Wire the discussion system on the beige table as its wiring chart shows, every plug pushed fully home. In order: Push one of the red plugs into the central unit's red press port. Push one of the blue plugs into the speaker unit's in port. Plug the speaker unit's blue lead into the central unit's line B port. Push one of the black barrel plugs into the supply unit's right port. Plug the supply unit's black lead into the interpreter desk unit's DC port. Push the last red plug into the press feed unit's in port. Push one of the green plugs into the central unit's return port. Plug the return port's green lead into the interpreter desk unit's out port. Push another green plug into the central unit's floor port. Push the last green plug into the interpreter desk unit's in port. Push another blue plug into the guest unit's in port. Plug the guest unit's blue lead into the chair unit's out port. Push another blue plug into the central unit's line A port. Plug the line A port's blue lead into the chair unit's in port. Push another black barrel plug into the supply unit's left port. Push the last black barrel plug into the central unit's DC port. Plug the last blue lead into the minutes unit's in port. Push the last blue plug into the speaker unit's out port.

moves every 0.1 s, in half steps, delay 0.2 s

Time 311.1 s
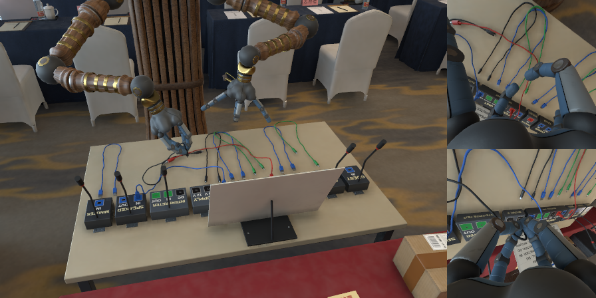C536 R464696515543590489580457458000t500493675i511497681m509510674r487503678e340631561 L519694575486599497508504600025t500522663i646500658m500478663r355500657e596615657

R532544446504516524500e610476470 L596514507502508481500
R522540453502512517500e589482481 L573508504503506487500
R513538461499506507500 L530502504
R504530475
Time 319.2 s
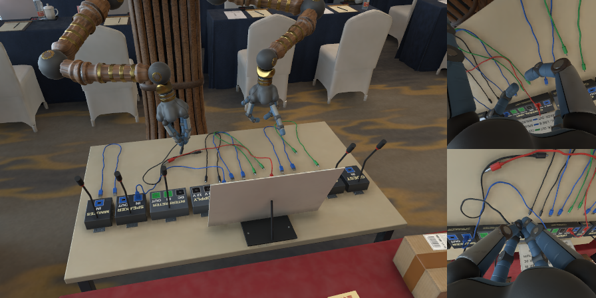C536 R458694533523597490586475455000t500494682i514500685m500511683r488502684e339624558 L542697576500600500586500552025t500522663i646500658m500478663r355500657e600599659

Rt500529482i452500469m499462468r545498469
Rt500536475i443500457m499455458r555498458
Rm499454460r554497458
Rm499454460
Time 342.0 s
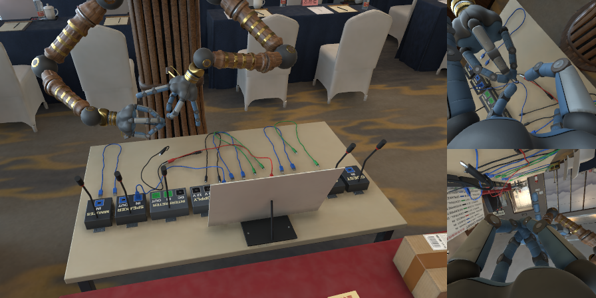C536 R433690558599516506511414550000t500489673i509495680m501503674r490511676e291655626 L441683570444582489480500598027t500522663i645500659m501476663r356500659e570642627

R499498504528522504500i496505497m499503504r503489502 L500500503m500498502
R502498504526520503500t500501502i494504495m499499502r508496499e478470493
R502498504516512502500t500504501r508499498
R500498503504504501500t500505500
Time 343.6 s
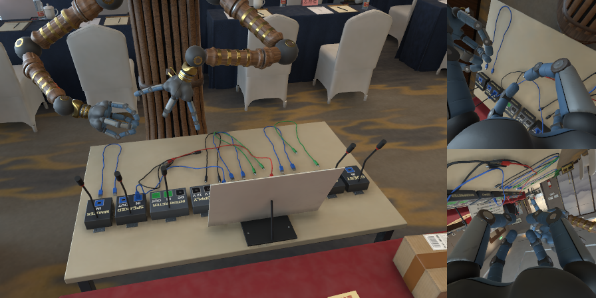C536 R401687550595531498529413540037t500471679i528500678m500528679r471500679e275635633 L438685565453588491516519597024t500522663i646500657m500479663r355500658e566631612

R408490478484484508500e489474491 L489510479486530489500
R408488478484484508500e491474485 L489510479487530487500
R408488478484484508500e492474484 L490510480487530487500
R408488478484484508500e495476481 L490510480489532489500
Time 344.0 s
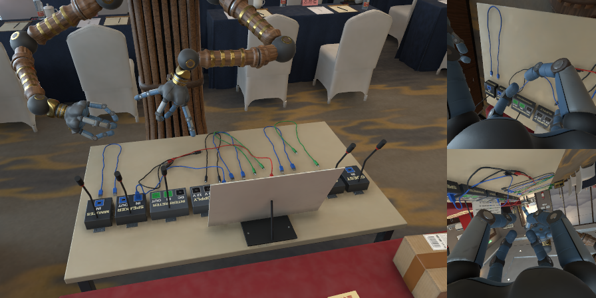C536 R380686545593537505529420553038t500471679i528500679m500529679r471500679e272629633 L435688560459591492541526588024t500522663i646500657m500479663r355500658e560624603

R409488479485484509500e497476475 L489512481489532489500
R411488478487482507500e500476472 L489510479489532489500
R411490478485482506500e502478466 L489510479490532490500
R408490478485482506500e502476466 L489510479490532490500
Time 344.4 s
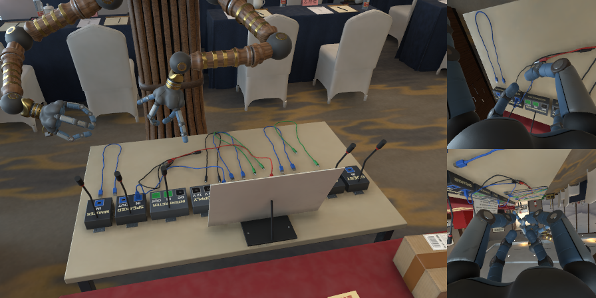C536 R359683540590543511526429565038t500471679i528500679m500529679r471500679e271624630 L433691555466594493564528572024t500522663i646500657m500479663r355500658e554618595

R411488478485482506500e504476462 L488510480491532488500
R442490487491488505500 L490510480491532488500
R480496497 L490510480491532488500
L490510480493532489500
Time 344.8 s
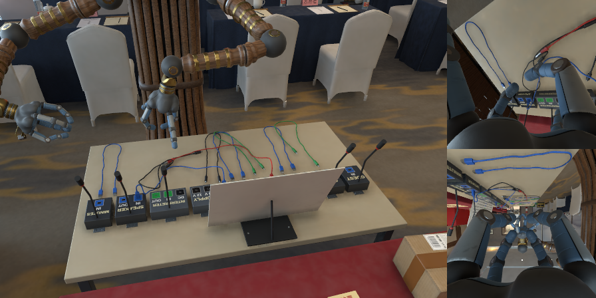C536 R339682535586548517520438576038t500471679i528500679m500529679r471500679e271619624 L430694550473596495582526551024t500522663i646500657m500479663r355500658e546613588

L489510479493534489500
L489510479493534489500
L488510480495532491500e459480475
L488510480495532491500
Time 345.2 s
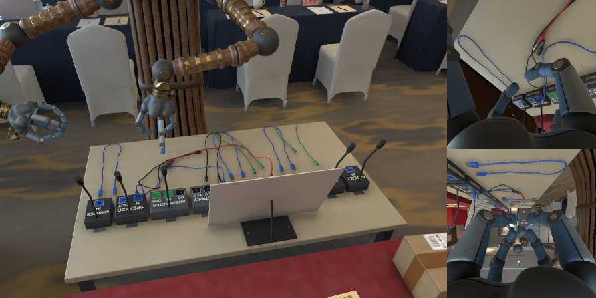C536 R338682535586548517520438576038t500471679i528500679m500529679r471500679e271619624 L428696545479598496593521530024t500522663i646500657m500479663r355500658e540611584

L489510479496534489500
L490512480497534490500
L490510480497534490500
L489510479496534489500
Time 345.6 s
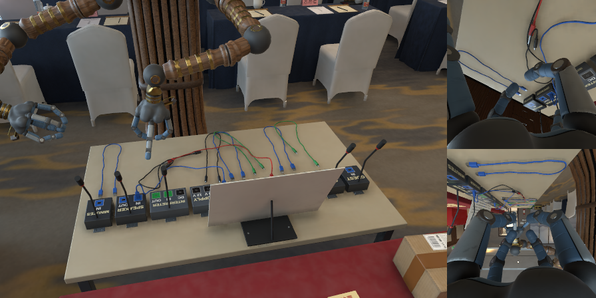C536 R338682535586549517520438576038t500471679i528500679m500529679r471500679e271619624 L425699540486599498599514504024t500522663i646500657m500479663r355500658e531607579

L489510479497534490500
L489510479499534492500e450490483
L489510479497532490500
L489516481499530492500
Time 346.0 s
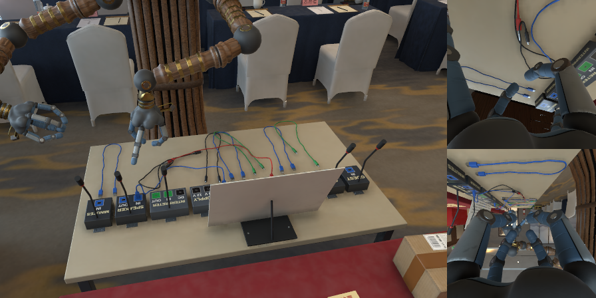C536 R338682535586549517520438576038t500471679i528500679m500529679r471500679e271619624 L423702534494600500596506473024t500522663i646500657m500479663r355500658e519605575

L492524484501528493500
L497518490498518496500
L498506499
hold
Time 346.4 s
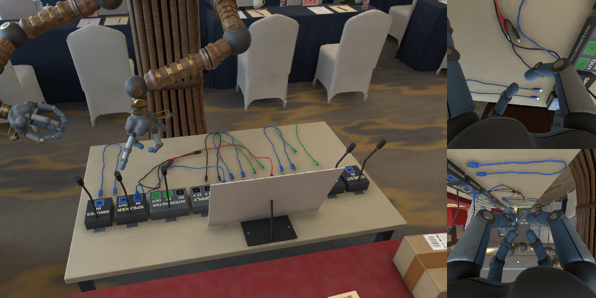C536 R338682535586549517520438576038t500471679i528500678m500529679r471500679e271619624 L420707530500600501588501452024t500522663i646500657m500479663r355500658e511606573

hold
L503498502500500500500
L502498501
L501504506500504500500
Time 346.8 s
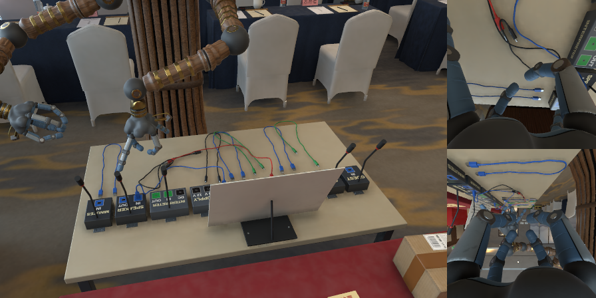C536 R338682535586549517520438576038t500471679i528500679m500529679r471500679e271619624 L420707530500600500587500452024t500522663i646500657m500479663r355500658e511606573

L502520517500518500500t500497499i498500501m500504498r501500501
L504536524500524500500t500499500i501500500m500501500r499500499
L505550519500514500500t500498499i501500500m500503499r500501500e492524504
L504562514t500495497i497500503m500508495r505500504e486530504
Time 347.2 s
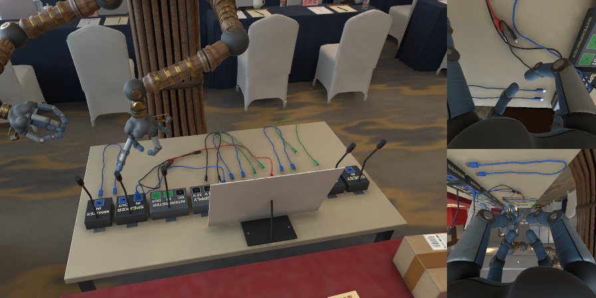C536 R338682535586549517520438576038t500471679i528500678m500529679r471500679e271619624 L420710532500600500583500444021t500520662i644500658m500480662r355500658e511608573

L502572507t500500501i499500501m499500500r499500500e481542508
L502574504t500498499i498500501m500504498r502500502e475546509
L500566503t500501502i505500496m500496503r497500497e475542509
L500556503497502500500e483534509
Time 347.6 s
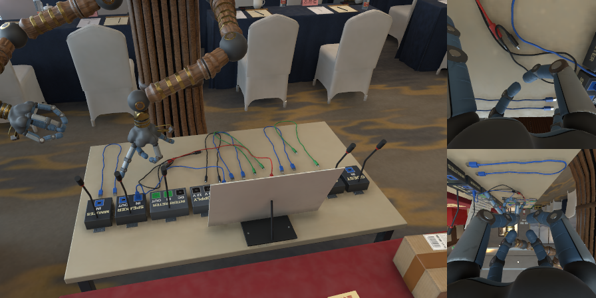C536 R338682535586549517520438576038t500471679i528500679m500529679r471500679e271619624 L421725534500600501581500441015t500518662i642500661m500484660r356500659e508616575

L503546502i505500496m500497503r498500498e484528508
L502532504i504500496
L500512503i502500498
Lt500499501m500501501
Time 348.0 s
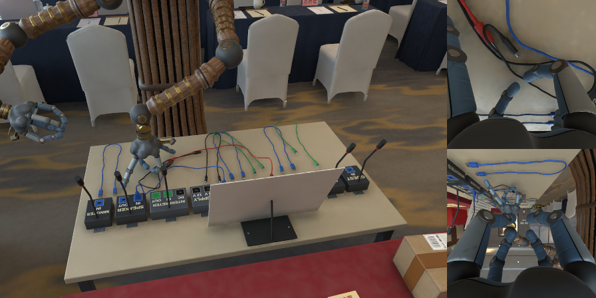C536 R338682535586549517520438576038t500471679i528500678m500529679r471500679e271619624 L421737534500600500580500440018t500518663i645500659m500481663r354500657e505622576

Lt500496501m500504501
hold
Lt500496501m500504501
Lt500496501m500504501
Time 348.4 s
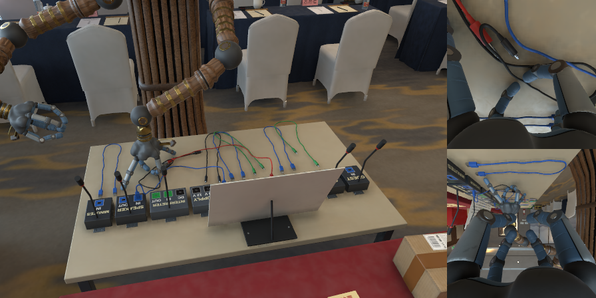C536 R338682535586549517520438576038t500471679i528500678m500529679r471500679e271619624 L421738534500600500580500440013t500516662i646500657m500483662r354500657e505622577

Lt500496501m500504501
L502504504t500496501m500504501
Lt500496501m500504501
Lt500495500m500505500
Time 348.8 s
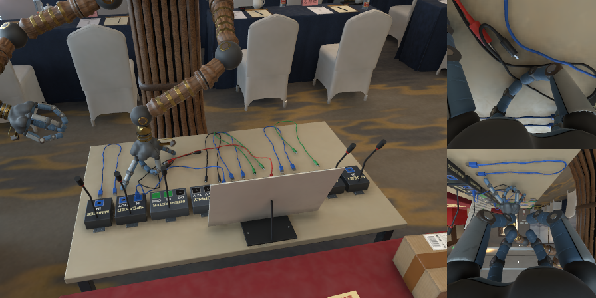C536 R338682535586549517520438576038t500471679i528500678m500529679r471500679e271619624 L421738534500600500580500440002t500510662i646500657m500489662r354500657e505622577

Lt500499499m500503498
Lt500494494i495500504m500511492r505500504
Lt500489491i493500506m500517486r507500506
L502502504t500487490i492500506m500520484r508500506
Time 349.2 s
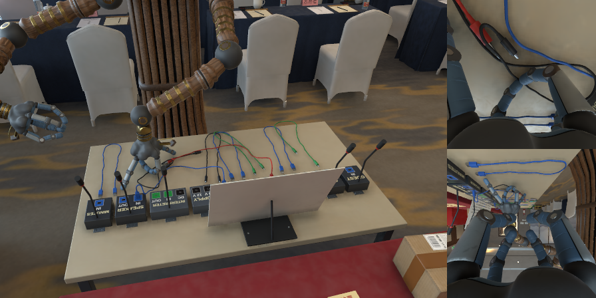C536 R338682535586549517520438576038t500471679i528500678m500529679r471500679e271619624 L421738534500600500580500440000t500508663i646500657m500490663r354500657e505622577

L502488504i492500506r508500506
L502468507i492500506r508500506
L505448507i492500505r508500505
L505436507i492500505r508500505e513464490
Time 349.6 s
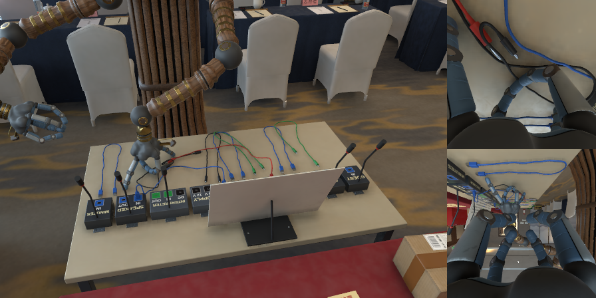C536 R338682535586549517520438576038t500471679i528500679m500529679r471500679e271619624 L421736534500600500580500440000t500506662i637500665m500493662r364500665e507621576

L507428511i492500505r508500505e516460490
L503424515i492500505r508500505e521460493
L500426520i491500505r508500504e515462494
L495428526i491500504r508500504e508462493
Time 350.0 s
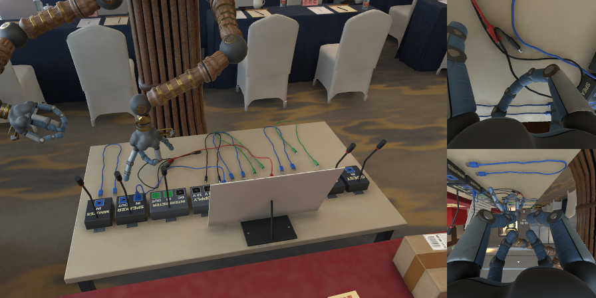C536 R338682535586549517520438576038t500471679i528500678m500529679r471500679e271619624 L422722535500600499580500440000t500506662i627500671m500493662r373500671e512612574

L488432534i493500503r507500504e505464494
L483438540i496500502e498470493
L475452544e489480494
L469468549e479490494
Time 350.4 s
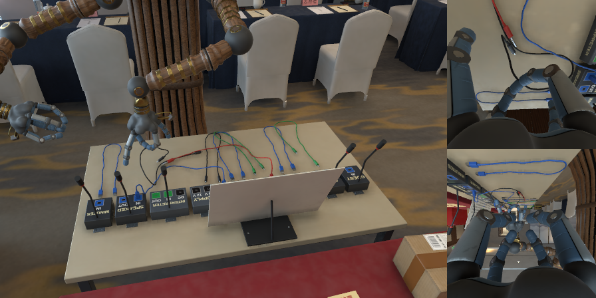C536 R338682535586549517520438576038t500471679i528500678m500529679r471500679e271619624 L420708540500600499580500440000t500506662i618500676m500493662r382500676e515605574

L465492551e475504496
L462514554e465516496
L461532553e461526497
L460540547e457532499
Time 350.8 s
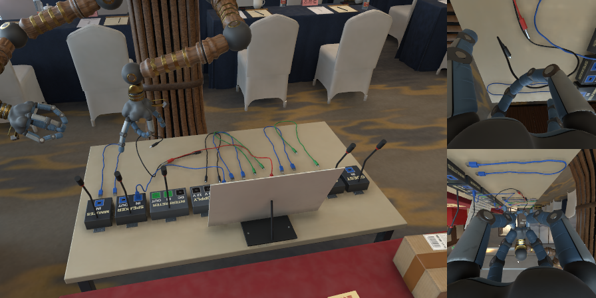C536 R338682535586549517520438576038t500471679i528500678m500529679r471500679e271619624 L413702552500600499580500440000t500506662i616500677m500493662r384500677e510603572

L460548545502500501500e456534501
L461552543
L463554540
L463552540
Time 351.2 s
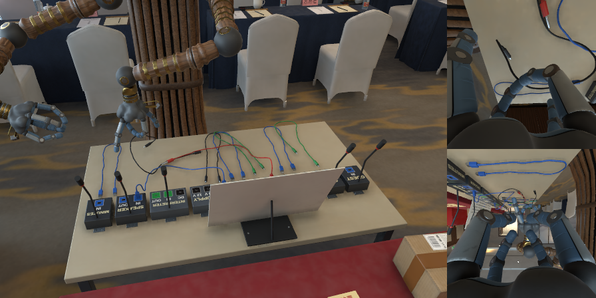C536 R338682535586549517520438576038t500471679i528500678m500529679r471500679e271619624 L403712562500600500580500440000t500506662i616500677m500493662r384500677e501610572

L465548538
L466544537
L469538536e457524507
L471534533
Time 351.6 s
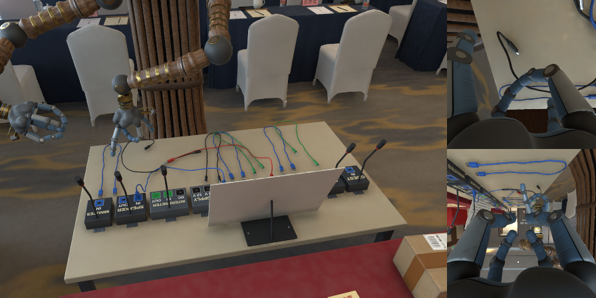C536 R338682535586549517520438576038t500471679i528500678m500529679r471500679e271619624 L395724570500600501580500440000t500506662i616500677m500493662r384500677e492619574

L471532530
L474532530
L484520520t500492492i505500498m500514488r495500497
L494506511t500501497i518500490m500503495r483500491
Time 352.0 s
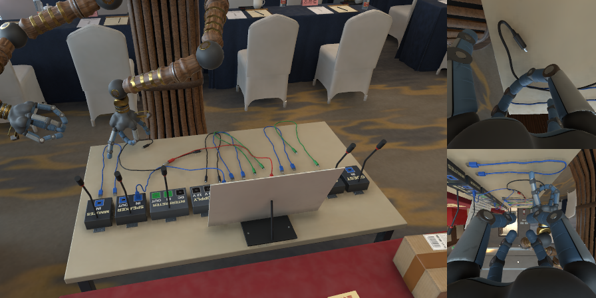C536 R338682535586549517520438576038t500471679i528500678m500529679r471500679e271619624 L388732577500600501580500440000t500506662i616500677m500493662r384500677e484624576

Lt500508500i519500489m500493500r479500488
Lt500509502i516500489m500491502r481500487
Lt500508502i515500489m500491502r488500490
Lt500504501m500495502r490500492
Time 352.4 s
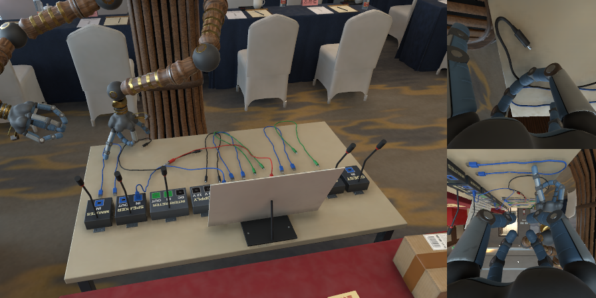C536 R338682535586549517520438576038t500471679i528500679m500529679r471500679e271619624 L387734579500600500580500440003t500512662i633500668m500489661r366500667e484625576

Lt500501500i507500494m500499501
L502496501t500501500i502500498m500498500
L508482496500492500500t500504500m500495500
L517464488500482500500i504500496
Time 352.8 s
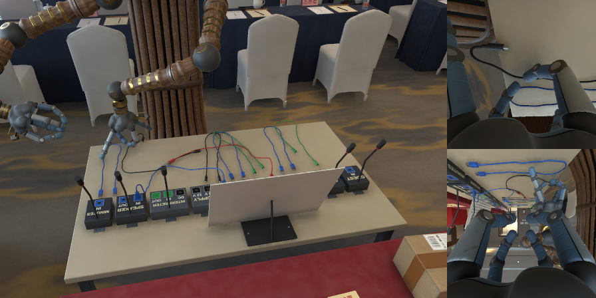C536 R338682535586549517520438576038t500471679i528500679m500529679r471500679e271619624 L386734579500600500580500440015t500518663i644500659m500483663r354500657e484624576

L523462480500474500500i504500496e523482493
L527470478500470500500
L529478480500466500500
L530480478500466500500i503500497
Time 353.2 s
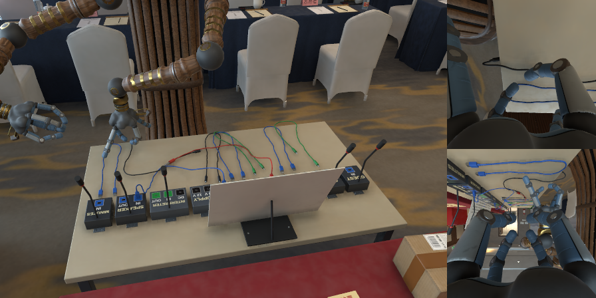C536 R338682535586549517520438576038t500471679i528500679m500529679r471500679e271619624 L390727575500600500588500453024t500522663i643500660m500478663r355500658e490621575

L530478475500466500500
L529478477500466500500i503500497
L530480478498466499500e521492499
L531480476500466497500e521490499
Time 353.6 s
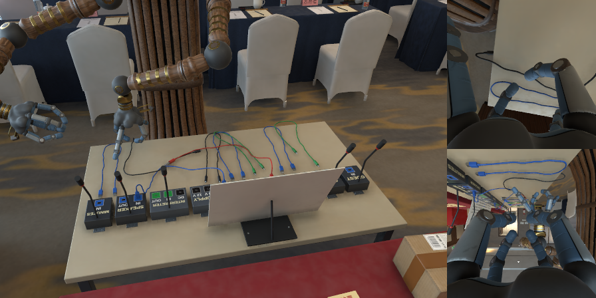C536 R338682535586549517520438576038t500471679i528500678m500529679r471500679e271619624 L396722570499600500598501479024t500522663i643500661m500478663r355500658e498621575

L530478475501466498500i503500497e523494500
L530480475500466500500e524498501
L530480478500468500500e526498503
L530478478500468500500i503500497e526496503
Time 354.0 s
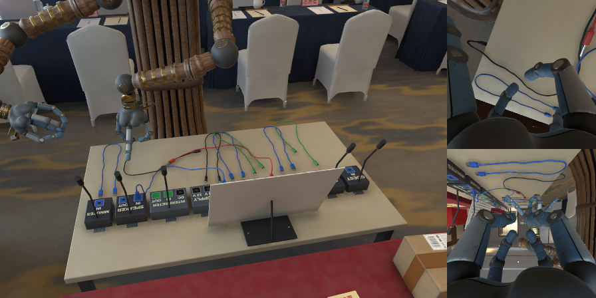C536 R338682535586549517520438576038t500471679i528500678m500529679r471500679e271619624 L403718564500600500600500505024t500522663i642500661m500478663r355500658e504620575

L530478478500466500500
L531480476500466500500i503500497
L531480476500466500500i503500497
L530480475500466500500i503500497
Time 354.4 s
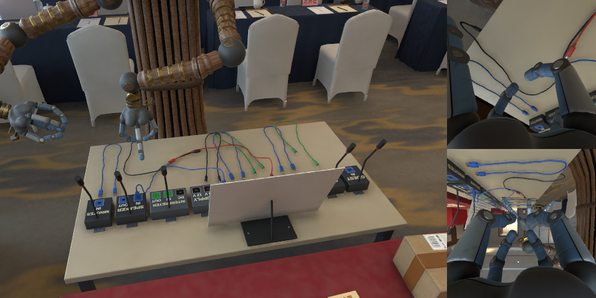C536 R338682535586549517520438576038t500471679i528500678m500529679r471500679e271619624 L409714559500600500596500528024t500522663i640500663m500478663r355500658e509619576

L527482478500466500500i503500497e516496502
L529486480498466499500i503500497e514494501
L526498480498472499500i504500496
L521514483500480500500
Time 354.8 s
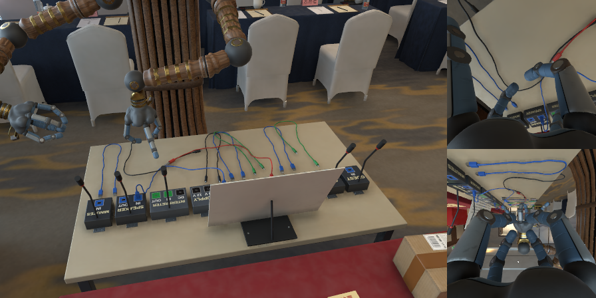C536 R338682535586549517520438576038t500471679i528500678m500529679r471500679e271619624 L415710554500600500585500552024t500522663i638500664m500478663r355500658e515619577

L513514493500488500500i506500495
L506504499
hold
Li505500496
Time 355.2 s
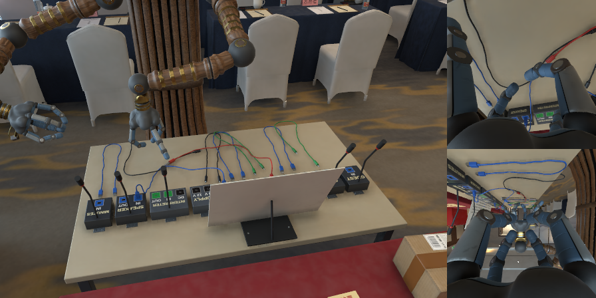C536 R338682535586549517520438576038t500471679i528500678m500529679r471500679e271619624 L419712550500600500575500566024t500522663i637500665m500478663r355500658e518620578

Li505500496
Li505500496
Li504500496
Li503500497
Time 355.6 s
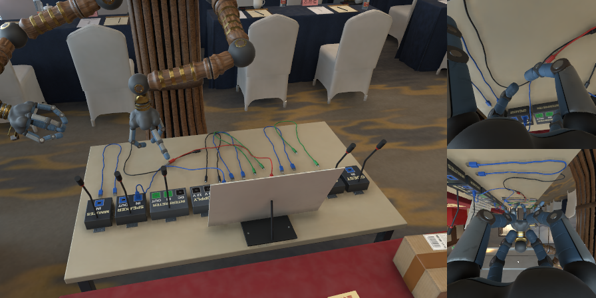C536 R338682535586549517520438576038t500471679i528500678m500529679r471500679e271619624 L419712550500600500575500566024t500522663i642500662m500478663r355500658e518620578

hold
R503496502 L493496509500506500500
R506496505 L468490528500520500500
R508498506 L448486543500532500500
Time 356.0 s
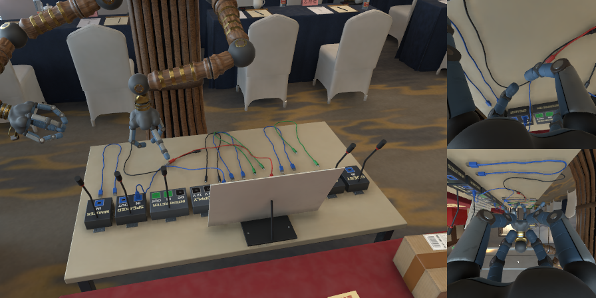C536 R338682535586549517520438576038t500471679i528500678m500529679r471500679e271619624 L419712550500600500575500566024t500522663i646500658m500478663r355500658e517620578

L443484549500536500500e448486485
R503498502 L443482549500538500500e448482485
L443482547500538500500e446488488
L444486548500536500500e446494491
